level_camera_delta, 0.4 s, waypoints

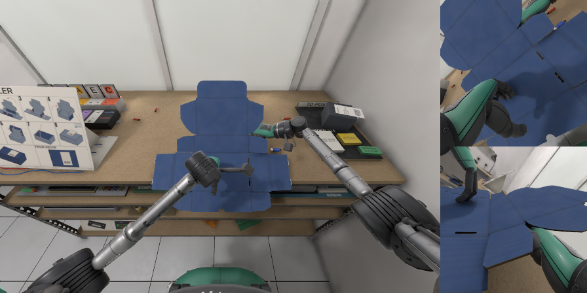R 111 498 481, -41 90 13, -84 -43 34, 30, tips 54 104 74, 27 144 96, 5 153 102, -18 145 97, -40 123 85. L -20 485 290, 1 100 -7, 0 -7 -100, 66, tips 15 -4 124, 19 -85 125, 5 -85 126, -12 -90 122, -28 -91 108. Base. Head 0 42. Camera 1335, 0 73 68, 100 0 0

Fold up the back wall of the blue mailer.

R468467437498477481499t502500500i500499501m500500500r500500501l500499501 L500518498494501501510t500499500i504489501m501490500r500500500l500500501 B500500500
